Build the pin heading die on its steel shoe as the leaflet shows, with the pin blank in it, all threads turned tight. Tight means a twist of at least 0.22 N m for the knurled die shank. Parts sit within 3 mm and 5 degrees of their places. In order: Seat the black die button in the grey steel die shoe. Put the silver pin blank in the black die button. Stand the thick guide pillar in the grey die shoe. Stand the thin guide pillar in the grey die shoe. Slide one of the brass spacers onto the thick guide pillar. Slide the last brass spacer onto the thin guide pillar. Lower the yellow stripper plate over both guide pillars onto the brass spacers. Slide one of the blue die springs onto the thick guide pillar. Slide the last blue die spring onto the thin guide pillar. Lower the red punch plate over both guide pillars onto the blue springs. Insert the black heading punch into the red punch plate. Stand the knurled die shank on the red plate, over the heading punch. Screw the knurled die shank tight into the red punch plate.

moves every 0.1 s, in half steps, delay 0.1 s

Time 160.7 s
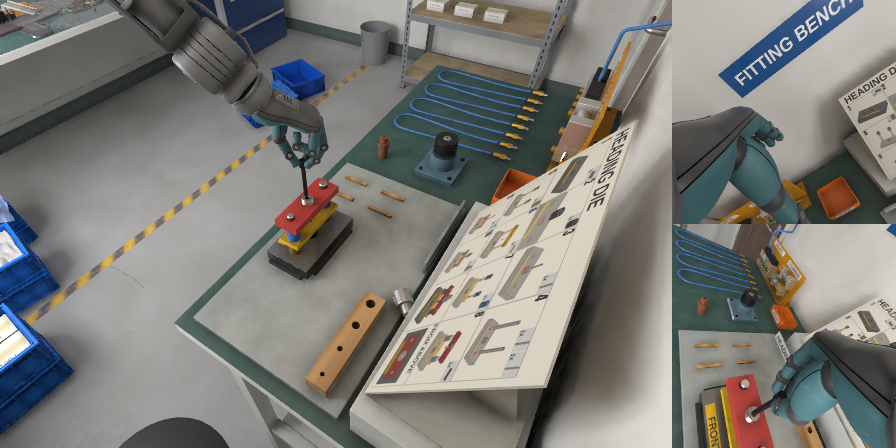C547 R482609383502600496598499519005t515535624i524554625m506556626r490543556e402492388 L580541417500600499417501556096t515512623i521394624m504394625r487393622e611501507

R500502498
R500502498t500512496m500492496
R502502498
R502502500
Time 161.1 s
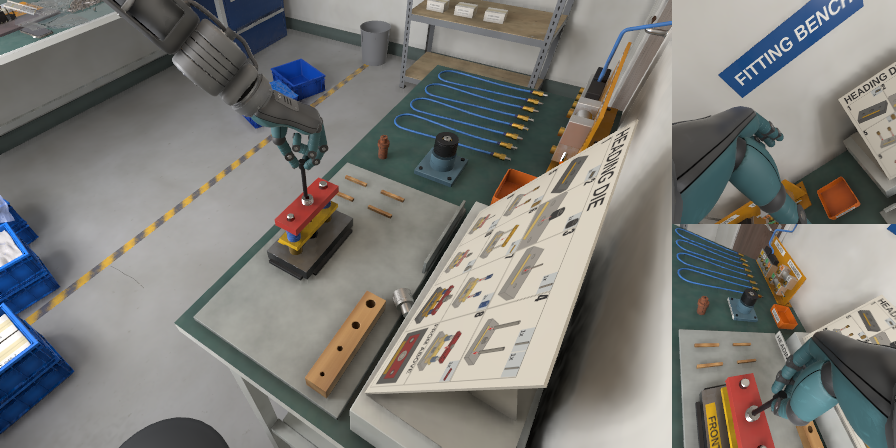C547 R482609383502600497598499519005t515535624i524554625m507556626r490543556e402493387 L580541417500600499417501556096t515512623i521394624m504394625r487393622e611501507

R502502500
R500504500
R502504500
R502502500
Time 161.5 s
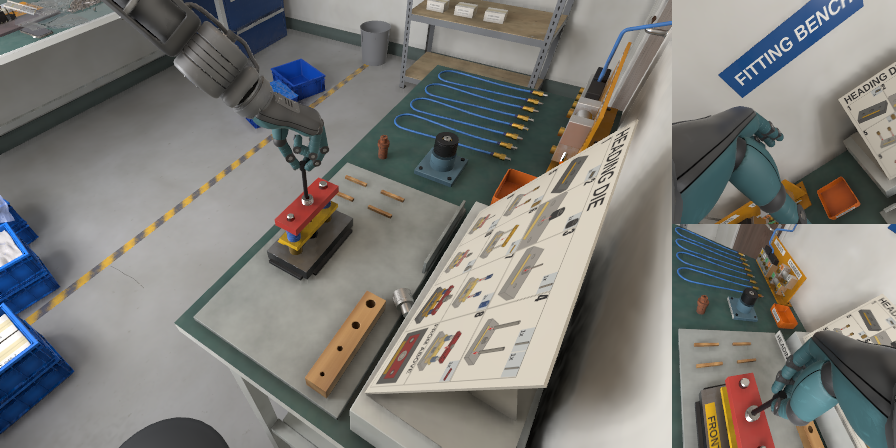C547 R483610383502600496598499519005t515535624i524554625m507556626r490543556e402493387 L580541417500600499417501556096t515512623i521394624m504394625r487393622e611501507

R502502500
R500504500
R500500500
hold
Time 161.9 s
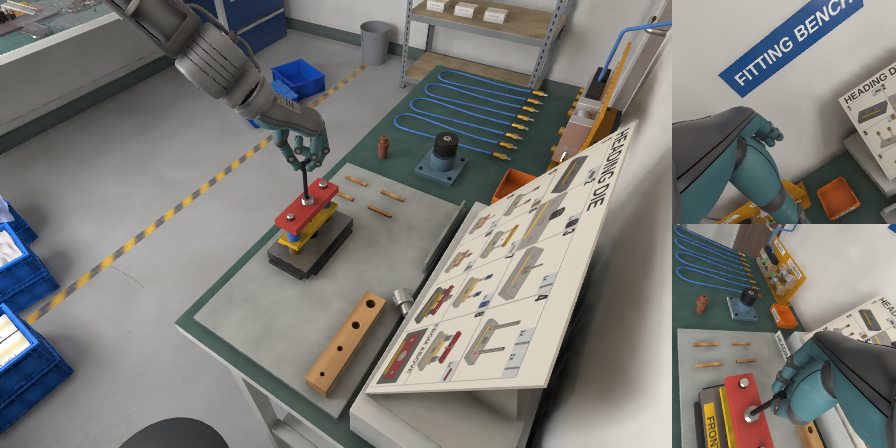C547 R483610382502600496598499519005t515535624i524554625m507556625r490543556e402493386 L580541417500600499417501556096t515512623i521394624m504394625r487393622e611501507

hold
hold
hold
Ri499495499
hold
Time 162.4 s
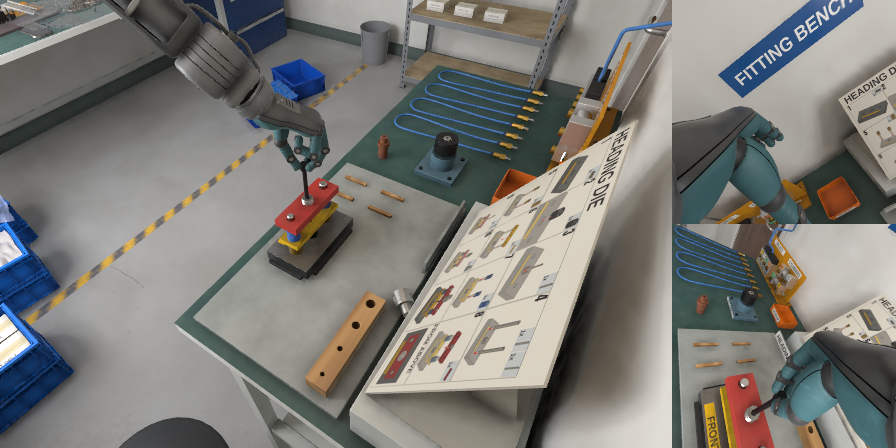C547 R483610382502600497598499519005t515535624i524554625m507556626r490543556e402493386 L580541417500600499417501556096t515512623i521394624m504394625r487393622e611501507

R500496502t499509497i499497499m499493496
Rt499508498
R500496500
Rm499494497
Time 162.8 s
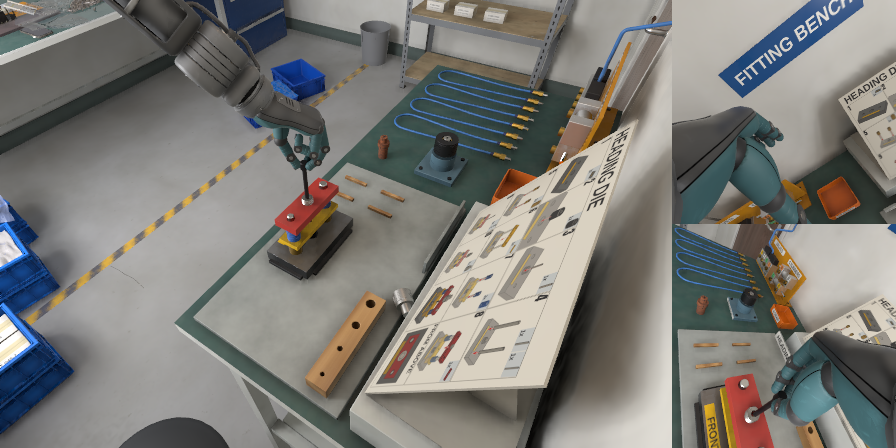C547 R483609383502600496598499519006t515534624i524554625m506555625r490543556e402493386 L580541417500600499417501556096t515512623i521394624m504394625r487393622e611501507

Ri500498499
hold
hold
R500502500
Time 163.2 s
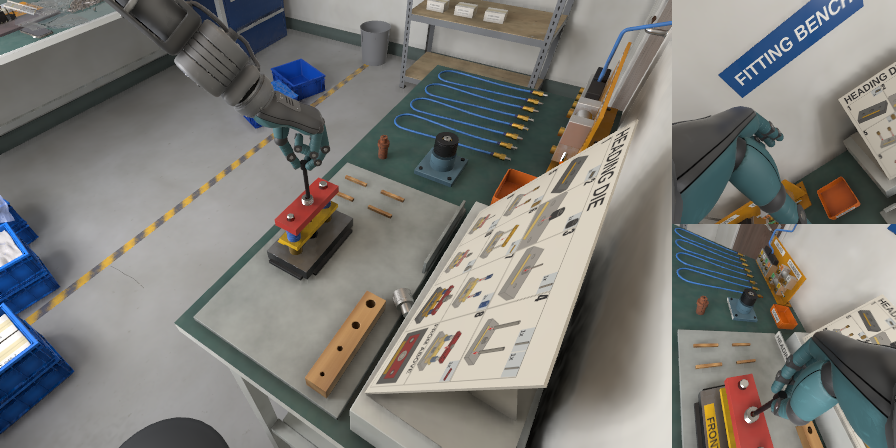C547 R483609383502600497598499519005t515535624i524555625m505555625r490543556e402493387 L580541417500600499417501556096t515512623i521394624m504394625r487393622e611501507

R500504500
R500504500
R500504500
hold
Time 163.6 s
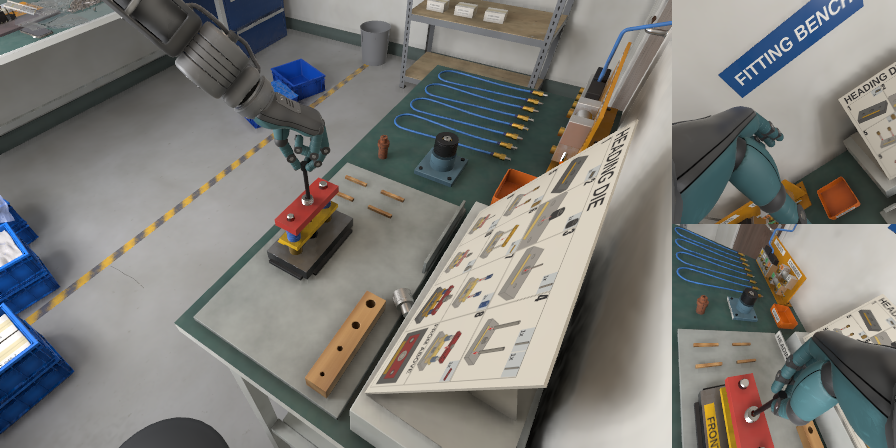C547 R483610383502600496598499519005t515535624i524555625m505555625r490543556e403493386 L580541417500600499417501556096t515512623i521394624m504394625r487393622e611501507

R500500500
Rt499509497i499497499
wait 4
R502498500
R502496500
hold
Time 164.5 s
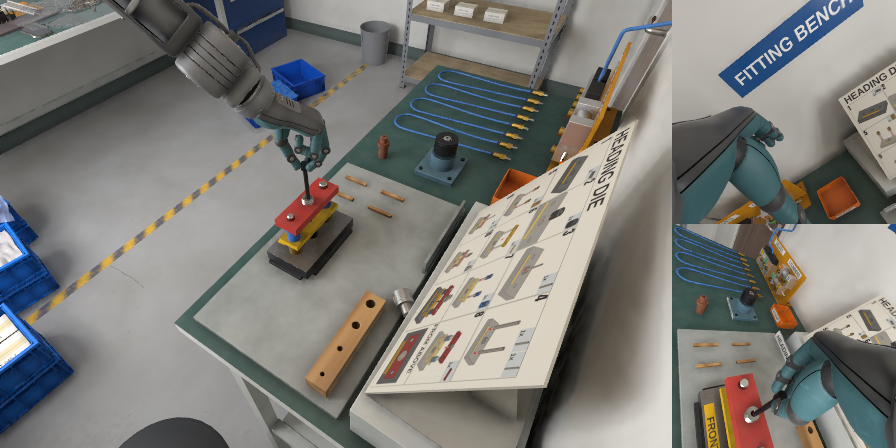C547 R483610383502600497598499519005t515535624i524555625m505556625r490543556e403493386 L580541417500600499417501556096t515512623i521394624m504394625r487393622e611501507

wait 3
R500502500
hold
R502504500
R500504500
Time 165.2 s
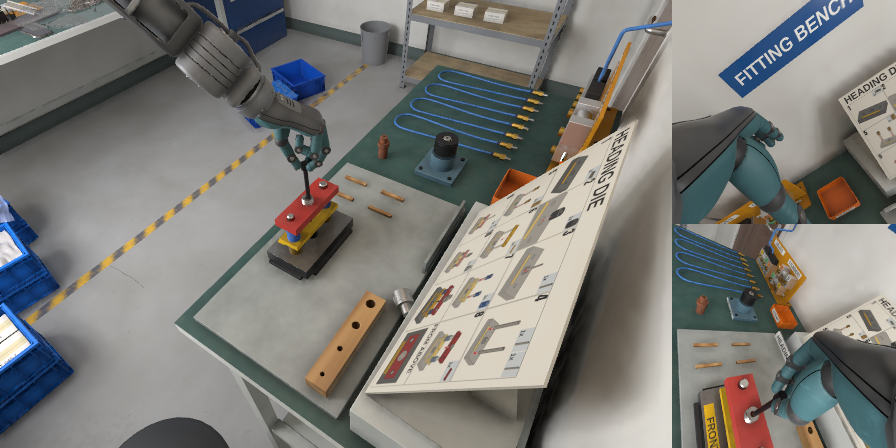C547 R483610383502600496598499519005t515535624i524555625m505556625r490543556e403493386 L580541417500600499417501556096t515512623i521394624m504394625r487393622e611501507

R500500500
Rt499510497i499496499
hold
Rm500493497
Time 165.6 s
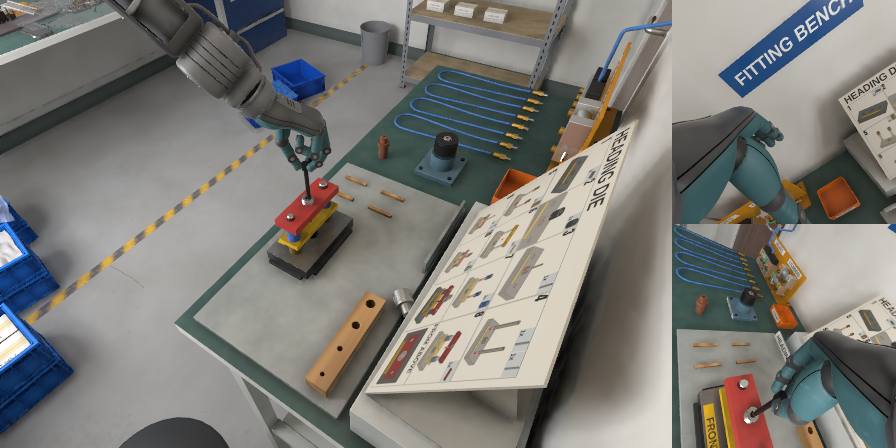C547 R483610382502600497598499519005t515535624i524555625m505556625r490543556e403493386 L580541417500600499417501556096t515512623i521394624m504394625r487393622e611501507

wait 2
Rt499509497m500494497
R498498500t499508497i499497499
R498496500
R497498503
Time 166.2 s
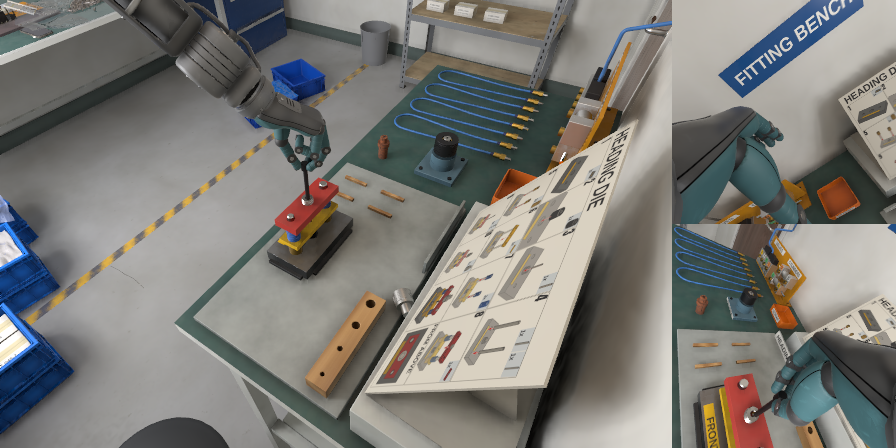C547 R483610383502600496598499519005t515535624i524555625m506556625r490543556e403493386 L580541417500600499417501556096t515512623i521394624m504394625r487393622e611501507

R497500503
hold
hold
hold
hold
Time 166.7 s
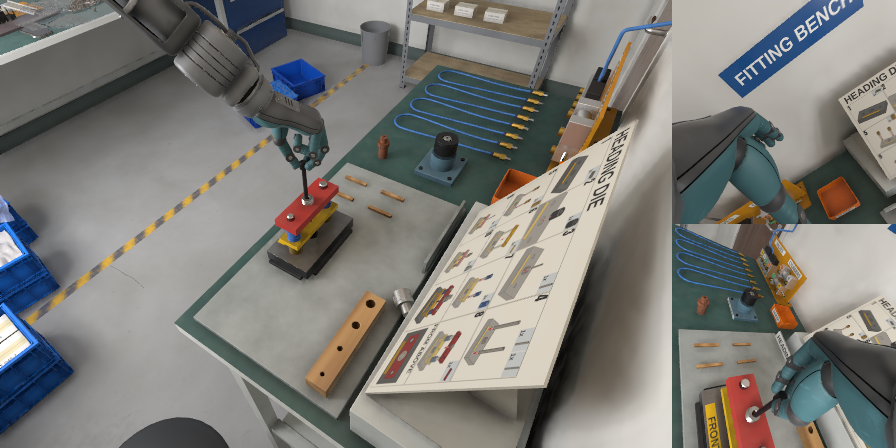C547 R483610383502600497598499519005t515535624i524555625m506556625r490543556e402493387 L580541417500600499417501556096t515512623i521394624m504394625r487393622e611501507

R500502500
R500504500
R500504500
hold
R500500500
hold
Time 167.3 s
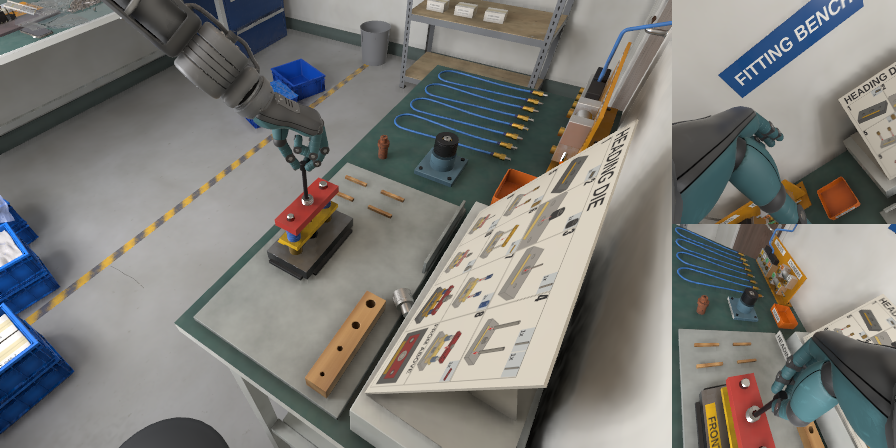C547 R483610383502600497598499519005t515535624i524555625m506555625r490543556e402493386 L580541417500600499417501556096t515512623i521394624m504394625r487393622e611501507

hold
R500500500
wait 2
R503492503
R508486508
R513488513
R518492518
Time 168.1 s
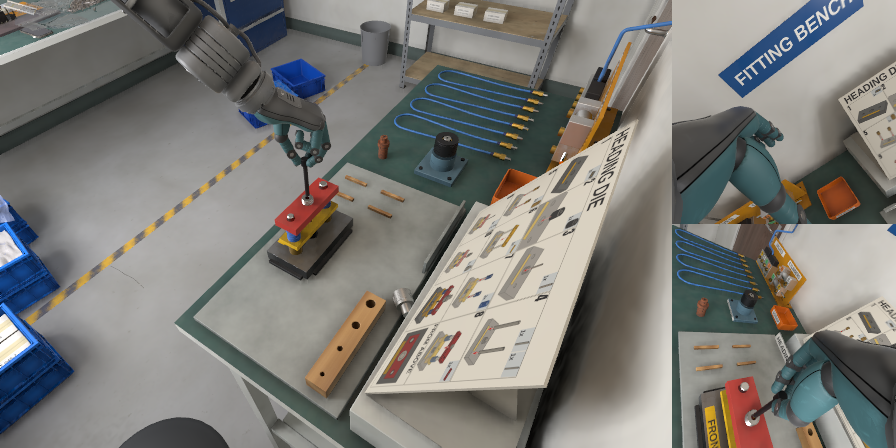C547 R484608384502600496598499519005t515535624i524555625m506555625r490543556e404490385 L580541417500600499417501556096t515512623i521394624m504394625r487393622e611501507

R514496515
hold
hold
hold
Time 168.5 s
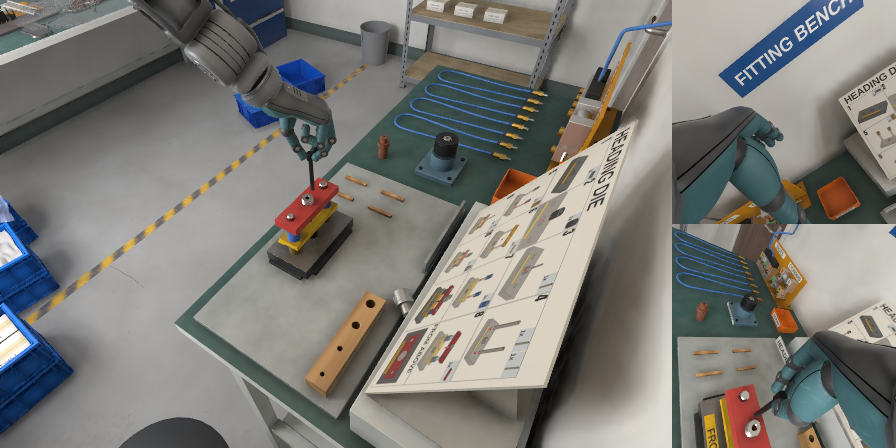C547 R486608386502600497598499519005t515535624i524555625m506555625r490543556e408488381 L580541417500600499417501556096t515512623i521394624m504394625r487393622e611501507

R490500492502500500500
R482500485504500501500
R482502485506500499500
R489508486506500499500
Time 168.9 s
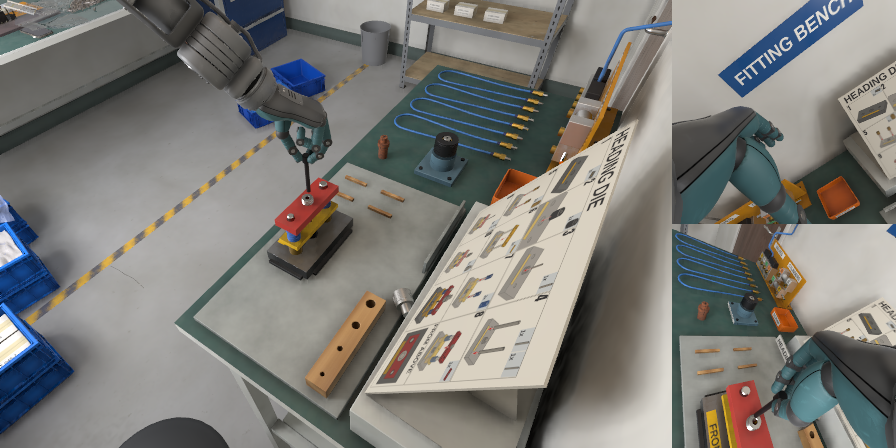C547 R483608384502600499598498519005t515535624i524555625m506555625r490543556e402492387 L580541417500600499417501556096t515512623i521394624m504394625r487393622e611501507

R494508491
hold
hold
hold
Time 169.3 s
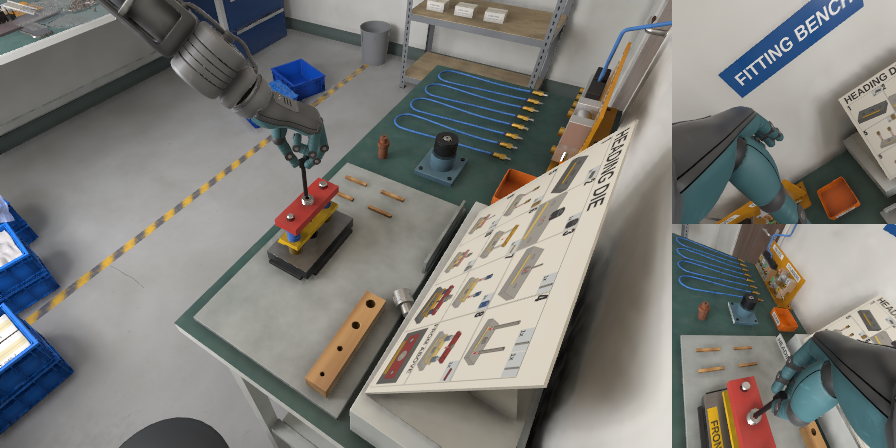C547 R482609383502600501598498519005t515535624i524555625m506555625r490543556e401494389 L580541417500600499417501556096t515512623i521394624m504394625r487393622e611501507

hold
R500502500
hold
R502504498
hold
R502502500
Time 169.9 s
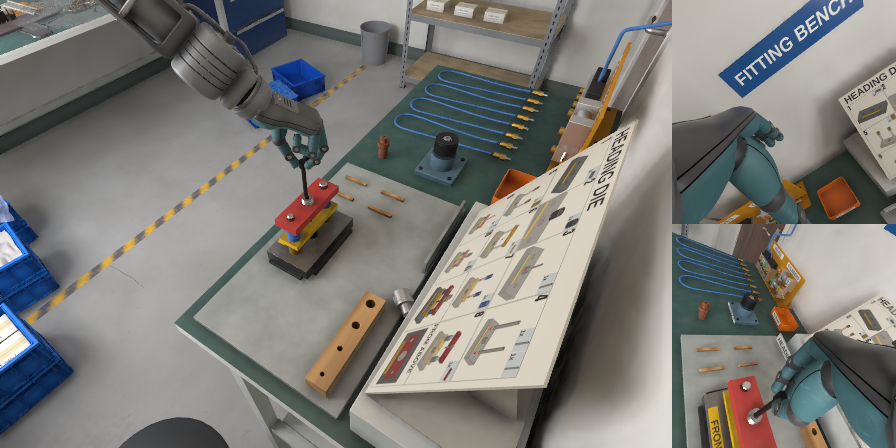C547 R483609383502600501598498519005t515535624i524555625m506555625r490543556e401494388 L580541417500600499417501556096t515512623i521394624m504394625r487393622e611501507

R500502500
R502504500
hold
R502502500
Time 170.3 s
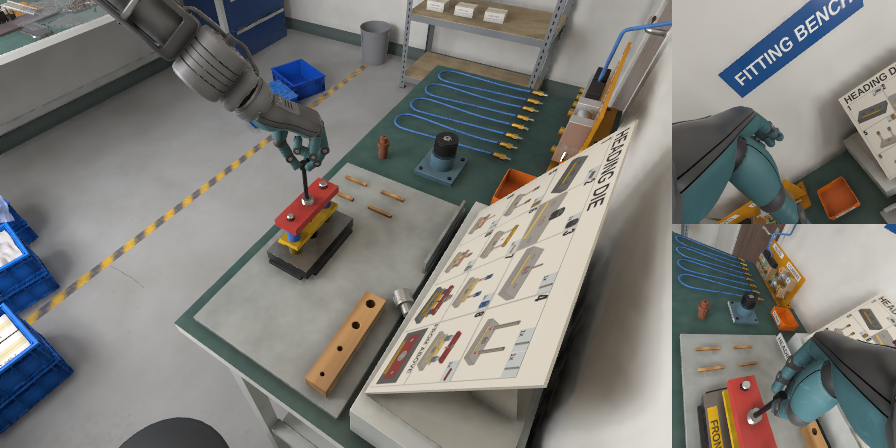C547 R483610383502600501598498519005t515535624i524555625m506555625r490543556e402495387 L580541417500600499417501556096t515512623i521394624m504394625r487393622e611501507

R500502500
R500504500
R498504500
R498504500
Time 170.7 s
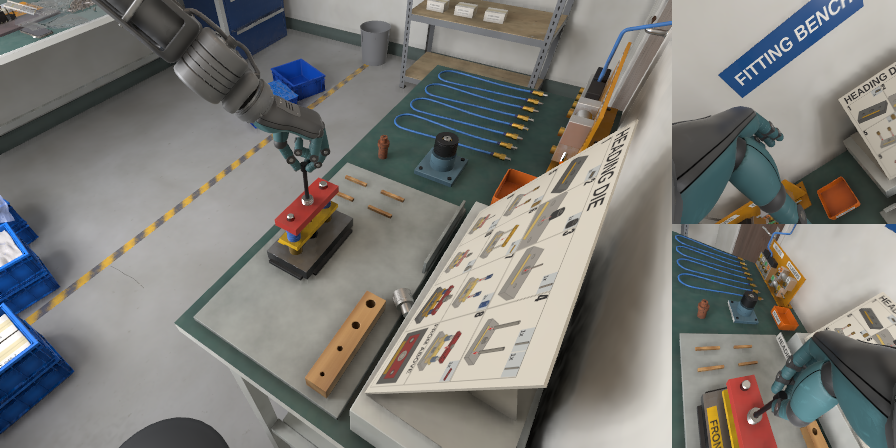C547 R483611383502600501598498519005t515535624i524555625m506555625r490543556e402495387 L580541417500600499417501556096t515512623i521394624m504394625r487393622e611501507

R498504502
R498506502
R498506500
hold
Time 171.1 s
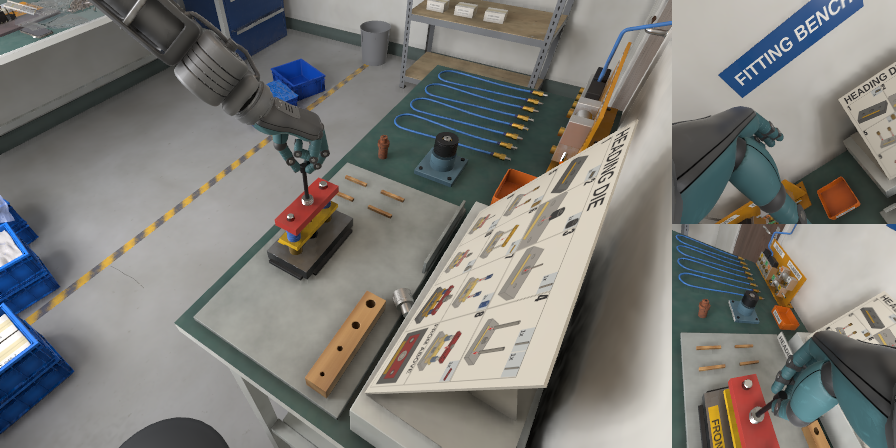C547 R482612383502600501598498519005t515535624i524555625m506555625r490543556e402496387 L580541417500600499417501556096t515512623i521394624m504394625r487393622e611501507

hold
Rt500509498i499496499
hold
R498510500
R500526500
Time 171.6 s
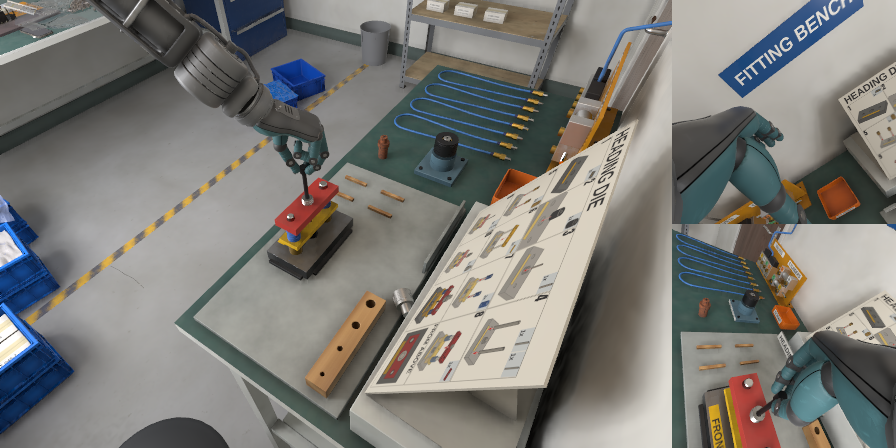C547 R482612383502600501598498519005t515534624i524554626m506555625r490543556e402497386 L580541417500600499417501556096t515512623i521394624m504394625r487393622e611501507

R500544500
R500558500500498500500
R500558500
R500544500
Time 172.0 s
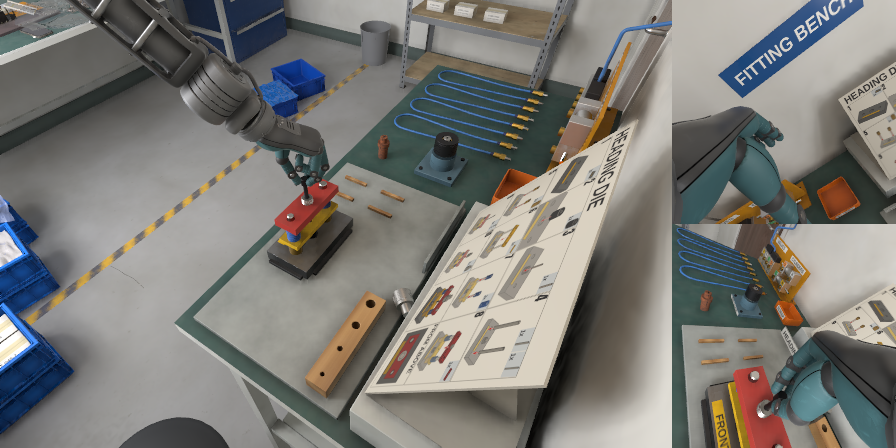C547 R482622383502600501598497520005t515534624i524554626m506556625r490543556e405505382 L580541417500600499417501556096t515512623i521394624m504394625r487393622e611501507

R498526500
R498512502
hold
hold
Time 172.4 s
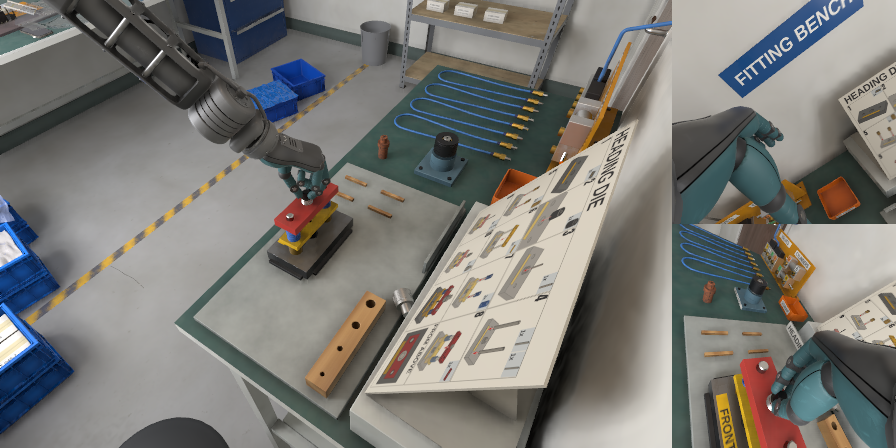C547 R483627383503600501598497520005t515535624i524554626m506556625r490543556e405508382 L580541417500600499417501556096t515512623i521394624m504394625r487393622e611501507

hold
hold
R500500500t500505499i499498499m500497499
Rt500501500i500499500m500499500
Rt500498500i500502500m500502500
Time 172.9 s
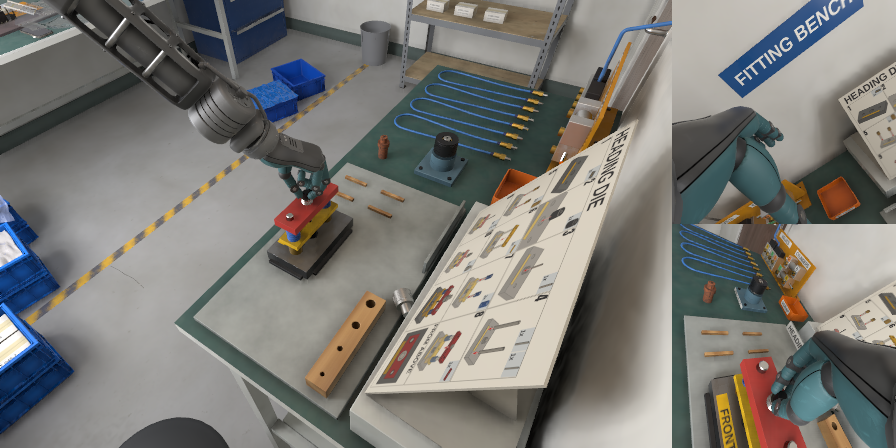C547 R482627383502600501598497520006t514534624i523554626m506556625r490543556e405508382 L580541417500600499417501556096t515512623i521394624m504394625r487393622e611501507

Rt500496500i500504500m500504500
Rt500490500i500515500m500511500r500499502
Rt500492500i500513500m500512500r500499505
Rt501497500i500508500m500507500r500499505
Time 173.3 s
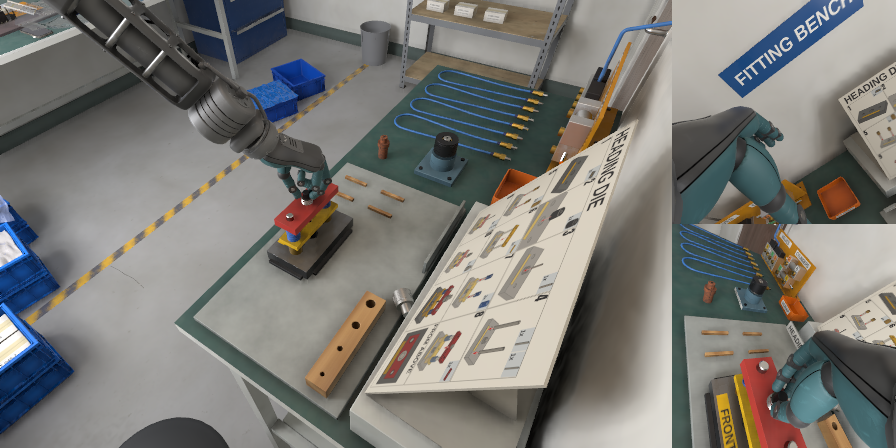C547 R482627383502600501598497520021t514527625i524564626m506564625r490543557e405508382 L580541417500600499417501556096t515512623i521394624m504394625r487393622e611501507

Rr500499505
Ri500499500m501499500r500499505
Rr500499504
Rr500499503
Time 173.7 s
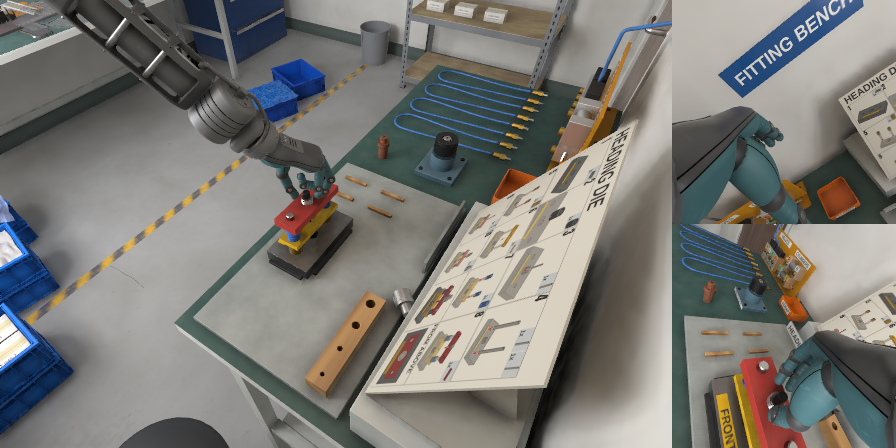C547 R482627383502600501598497520027t515526624i524568626m506568625r490541564e405508382 L580541417500600499417501556096t515512623i521394624m504394625r487393622e611501507

hold
R500492500
R500478500
R500468500
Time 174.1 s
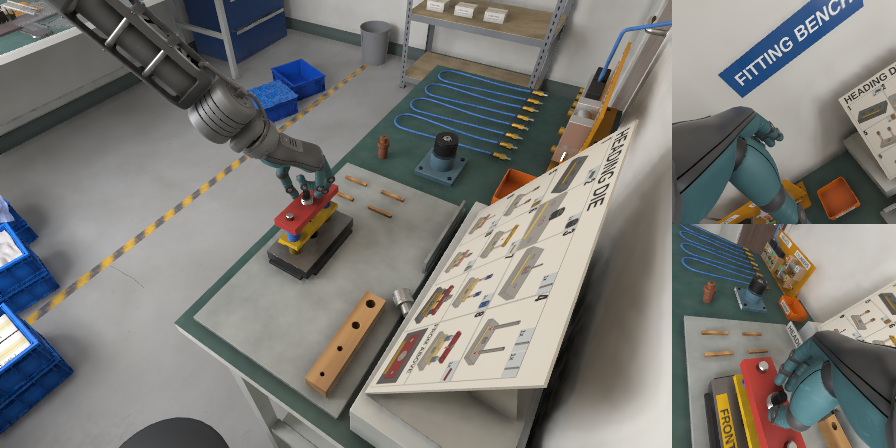C547 R482626383502600501598497520026t515526624i524567626m507567625r490540566e405506382 L580541417500600499417501556096t515512623i521394624m504394625r487393622e611501507

R500468500
R500476500
R500488500
hold
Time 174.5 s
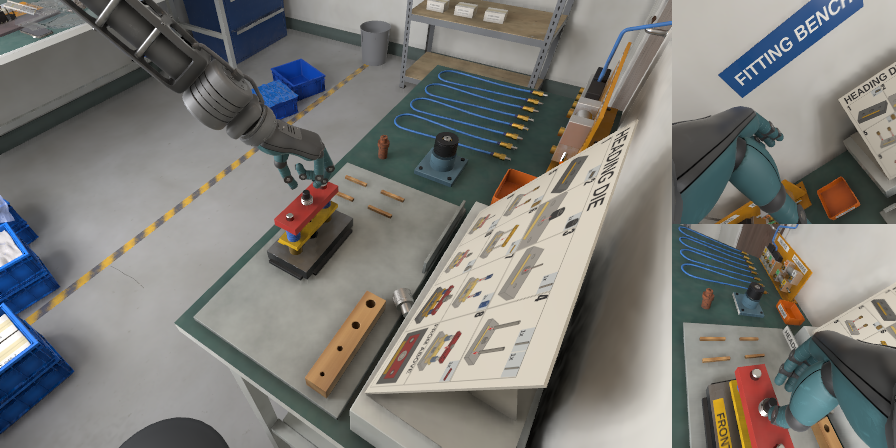C547 R482620383502600501598498520026t515526624i524567626m507567625r490540566e404502383 L580541417500600499417501556096t515512623i521394624m504394625r487393622e611501507

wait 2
Rt500499500i500502500m500499500
Rt500491502i499511502m499491494
Rt499477502i496525502m498481478
Rt500468499i496532498m499480463
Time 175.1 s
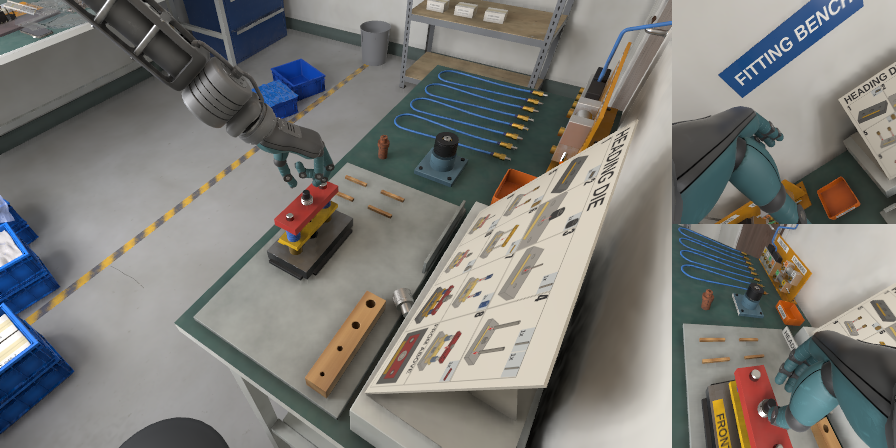C547 R482620383502600501598498520032t515521626i523575627m506561621r490540566e404502383 L580541417500600499417501556096t515512623i521394624m504394625r487393622e611501507

Rt500471496i494525495m501489461
Ri495513496m501496473
Rm500499489
Rm501499495
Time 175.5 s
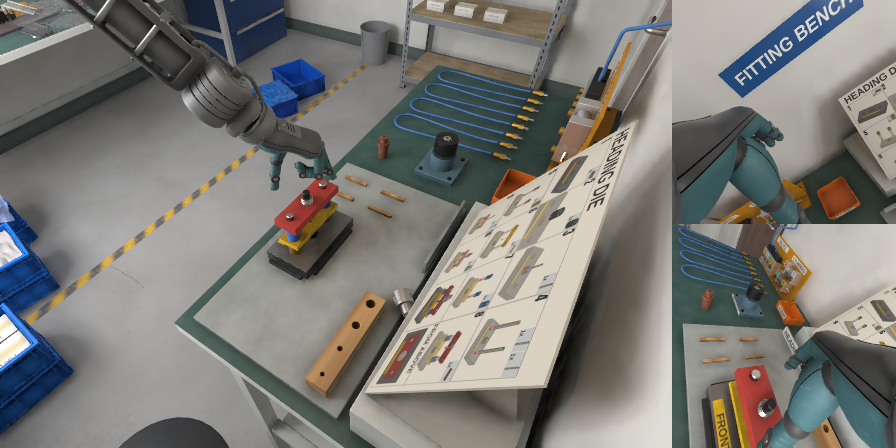C547 R482620383502600501598498520070t515489623i516603625m506545577r490540566e404502383 L580541417500600499417501556096t515512623i521394624m504394625r487393622e611501507

hold
R503500497t500513502i499493502
R517500486494502499500t500518502i499489502
R532500477485502497500t500516501i499489501
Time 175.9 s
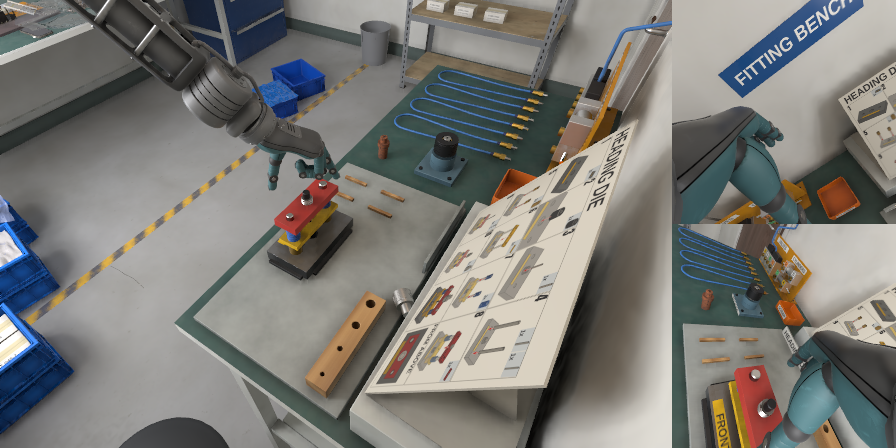C547 R483620382502600500598498519063t515494624i515601625m507544574r490540566e405502381 L580541417500600499417501556096t515512623i521394624m504394625r487393622e611501507

R537498473483502496500t500512500i500489500
R535500474483500496500t500512500i500490500
R535500474485500497500t500507500i500489500
R539500473483502498500t500506500i500490500
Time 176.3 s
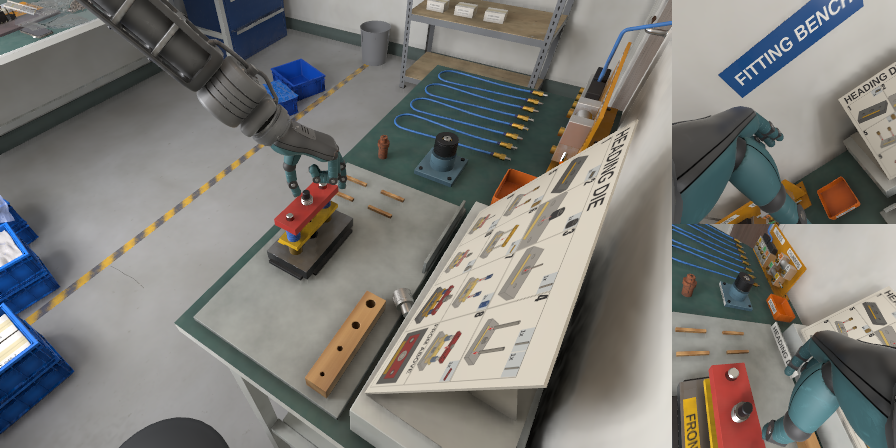C547 R491620376505599488598497519038t515512625i515586626m507544574r490540566e413500374 L580541417500600499417501556096t515512623i521394624m504394625r487393622e611501507

R551506462476504495500i500491500
R565514451470504494500i500495500
R574526445466502495500t500502500i500497500
R572540447466502495500t501500500i500497500
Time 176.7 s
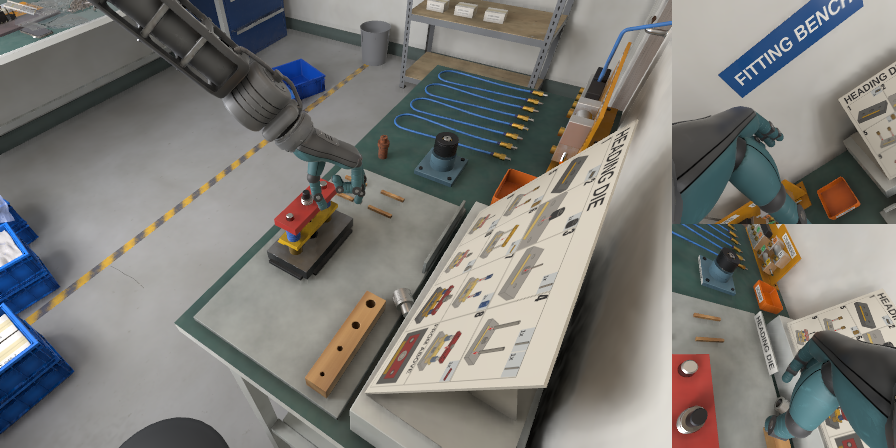C547 R503622367508595470598497517029t515516624i515577626m507544574r490540566e422507367 L580541417500600499417501556096t515512623i521394624m504394625r487393622e611501507

R567556452470502494500t501505499i501493499m500500499r500500499
R562566456472502494500t500502500i500500499m499500500r500500501
R555572459474502495500i500502500r500500501
R550574465476502495500m500500501
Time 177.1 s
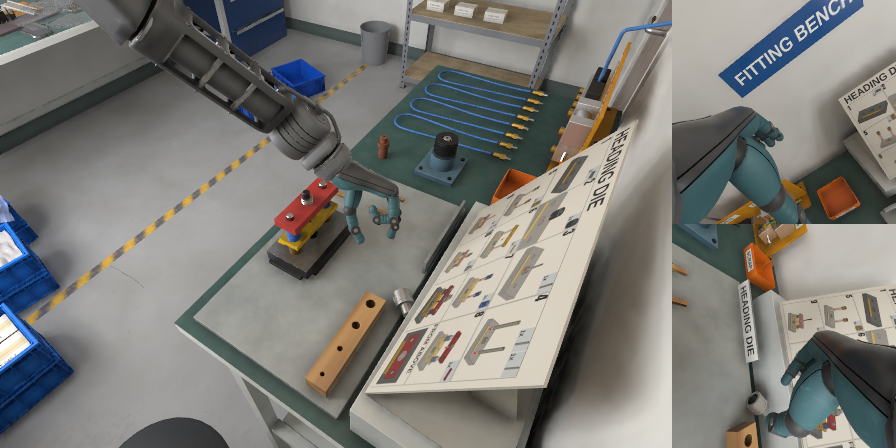C547 R517634356511586450599497516025t515519624i515573625m506544574r490540566e434524363 L580541417500600499417501556096t515512623i521394624m504394625r487393622e611501507

R539562471481502496500
R528544479487502499500
R514524489492500500500
R505508497
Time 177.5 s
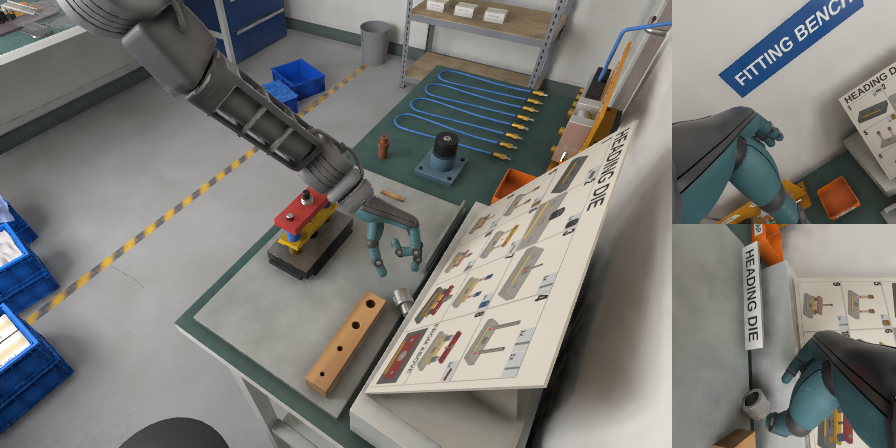C547 R525646350512579440599497515026t515518624i515576626m506544574r490540566e442535364 L580541417500600499417501556096t515512623i521394624m504394625r487393622e611501507

hold
hold
R500500500
R502504498
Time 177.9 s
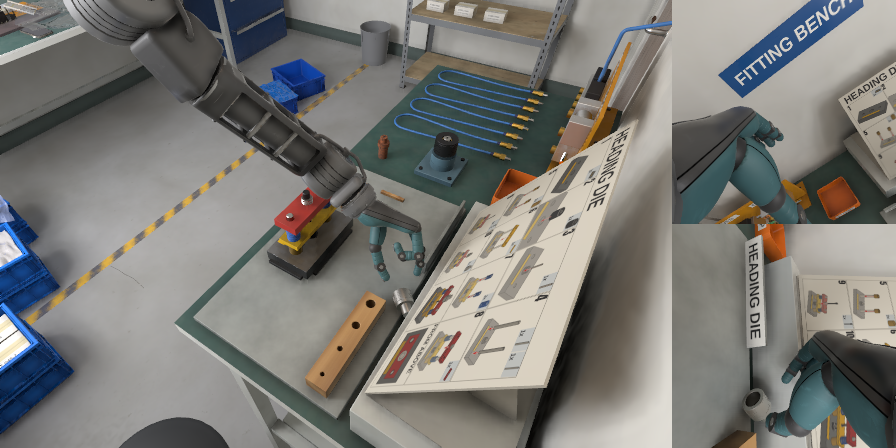C547 R525646349512579439599497515026t515518625i515576626m506544574r490540566e442536364 L580541417500600499417501556096t515512623i521394624m504394625r487393622e611501507

R501506494
R502508491
R502510491
R503510493502498500500
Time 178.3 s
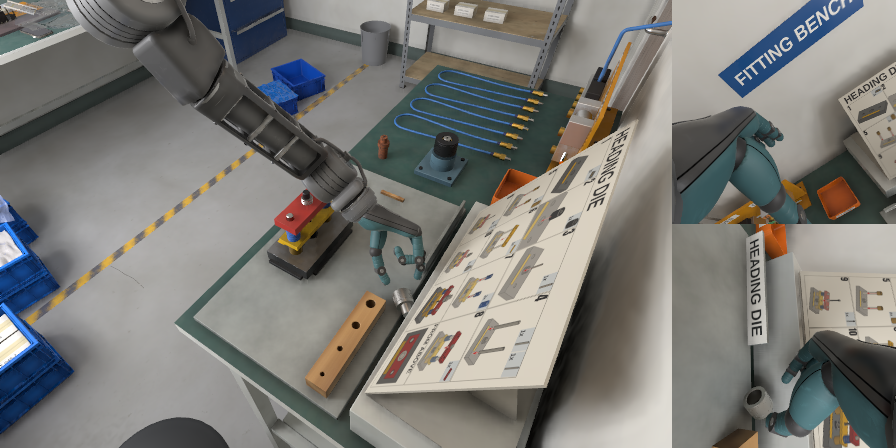C547 R525648348512579439599497515026t515518625i515576626m506544574r490540566e443537364 L580541417500600499417501556096t515512623i521394624m504394625r487393622e611501507

R501508494
R500508492
R501508494
R501510496
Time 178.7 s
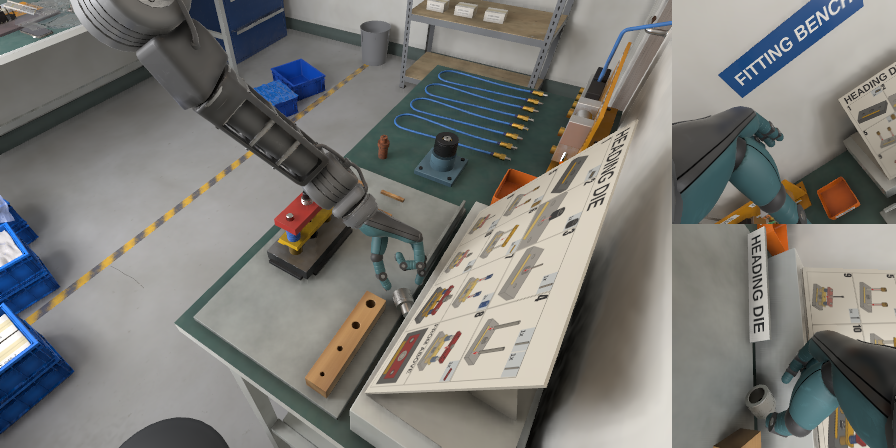C547 R526650346513579440599497516026t515518625i515576626m506544574r490540566e443538365 L580541417500600499417501556096t515512623i521394624m504394625r487393622e611501507

R502512498
R502512500500498500500
R500512498e508506500
R499510496e508506500
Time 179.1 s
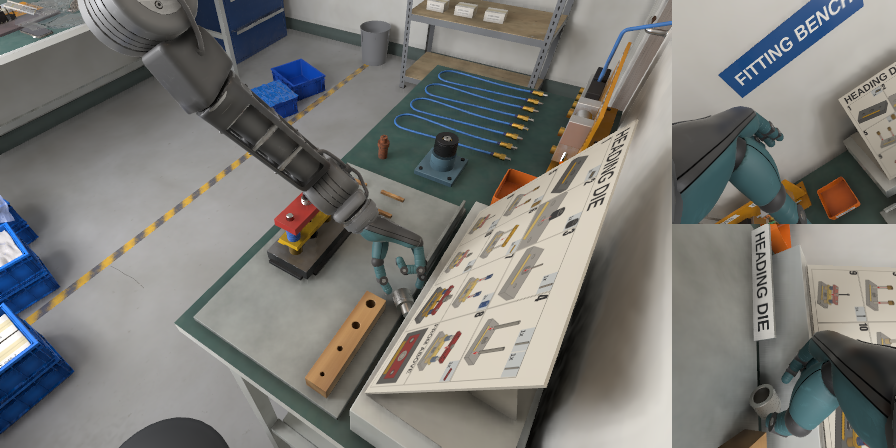C547 R526652346513579440598497517026t515518625i515576626m506544574r490540566e445539365 L580541417500600499417501556096t515512623i521394624m504394625r487393622e611501507

R502510498e508506500
R500512500
R500512500
R500512500
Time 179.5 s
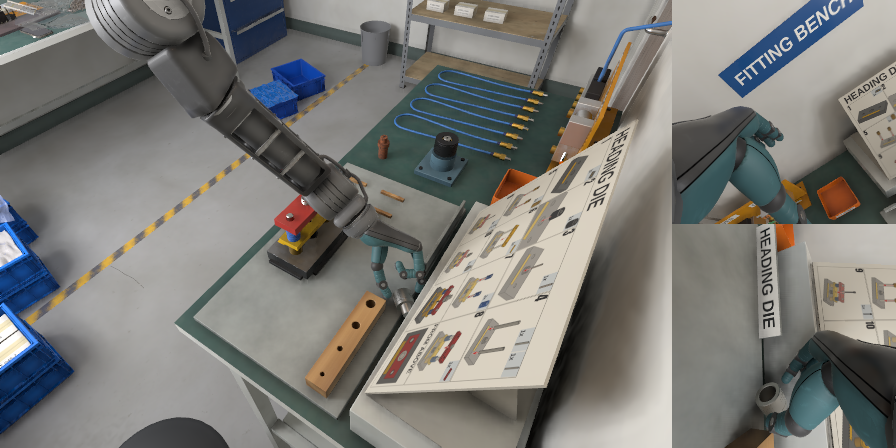C547 R526655346513579440598497517026t515518625i515576626m506544574r490540566e446541365 L580541417500600499417501556096t515512623i521394624m504394625r487393622e611501507

R500512500
R500512500
R500508502
R500504500
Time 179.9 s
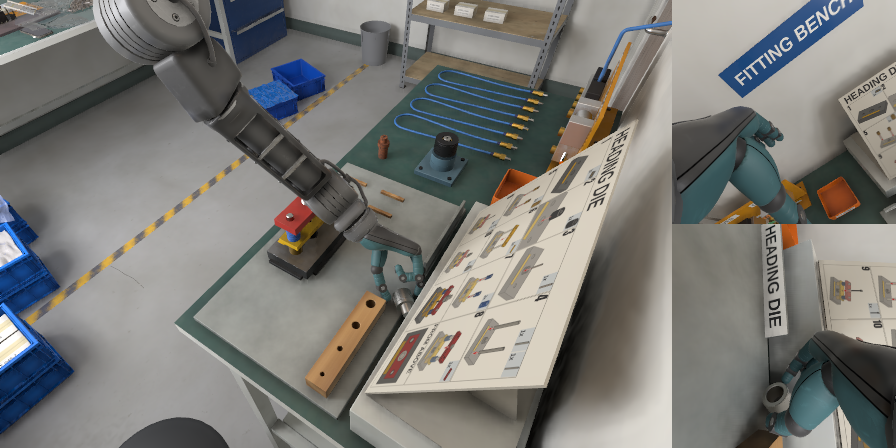C547 R526657346513579440598497517026t515518624i515576626m506544574r490540566e447543366 L580541417500600499417501556096t515512623i521394624m504394625r487393622e611501507

hold
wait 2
Rt500506500i500495500
R498500500
Rt500505500i500494500
